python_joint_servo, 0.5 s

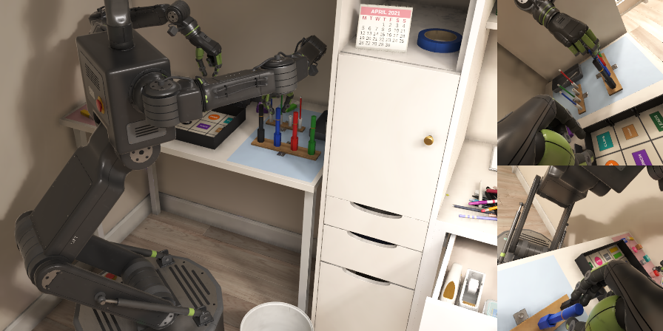R joints 92 7 -102 49 -47 99 66, 490 -32 141, -1 0 -100, -91 42 1, 22, tips 15 29 124, 23 65 125, 6 65 125, -10 41 66, -21 39 60. L joints 55 76 -45 132 86 -67 9, 376 223 193, 0 -1 -100, -71 70 -1, 7, tips 15 -31 125, 15 -63 125, 6 -43 75, -10 -40 66, -22 -39 60. Torso joints 351. Base. Camera -402 -1419 1006, 41 73 -55, 87 -49 0
right.servo_j([1.614, 0.126, -1.774, 0.850, -0.814, 1.725, 1.154])
right.gripper.move(0.022)
right.move_thumb(0.015, 0.029, 0.124)
right.move_index(0.023, 0.065, 0.125)
right.move_middle(0.006, 0.065, 0.125)
right.move_ring(-0.010, 0.041, 0.066)
right.move_little(-0.021, 0.039, 0.060)
left.servo_j([0.967, 1.318, -0.784, 2.302, 1.503, -1.168, 0.161])
left.gripper.move(0.007)
left.move_thumb(0.015, -0.031, 0.125)
left.move_index(0.015, -0.063, 0.125)
left.move_middle(0.006, -0.043, 0.075)
left.move_ring(-0.010, -0.040, 0.066)
left.move_little(-0.022, -0.039, 0.060)
torso.move(0.351)
base.move(0.000, 0.000, 0.000)

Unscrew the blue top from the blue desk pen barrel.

right.servo_j([1.612, 0.109, -1.776, 0.821, -0.821, 1.753, 1.119])
right.gripper.move(0.013)
right.move_thumb(0.015, 0.033, 0.124)
right.move_index(0.023, 0.059, 0.125)
right.move_middle(0.006, 0.059, 0.125)
right.move_little(-0.021, 0.039, 0.059)
left.servo_j([0.969, 1.316, -0.784, 2.302, 1.502, -1.169, 0.163])
left.gripper.move(0.008)
left.move_thumb(0.014, -0.031, 0.125)
left.move_index(0.015, -0.064, 0.125)
left.move_ring(-0.010, -0.040, 0.067)
left.move_little(-0.021, -0.039, 0.059)
